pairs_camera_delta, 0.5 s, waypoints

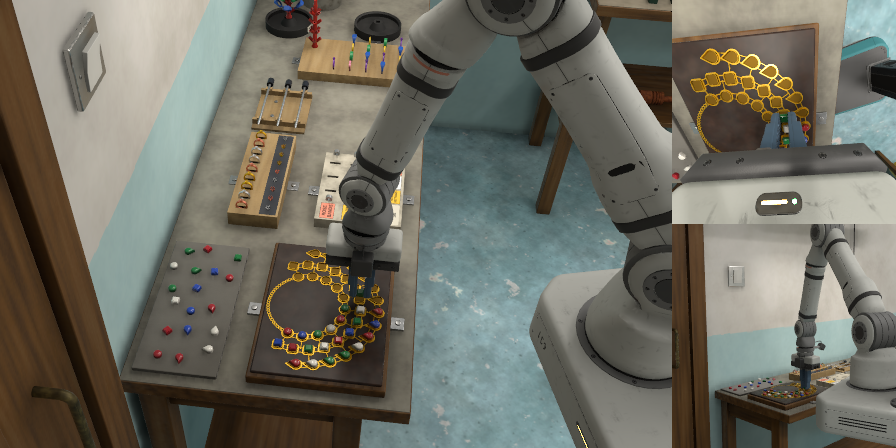R 39 103 1237, -3 71 71, 99 10 -5, 11. Base. Camera 995, 3 -71 -70

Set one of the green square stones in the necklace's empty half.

position x=-1 y=+9 z=+8 grip=-11 | base forward=+0 left=+0 turn_left=+0.0
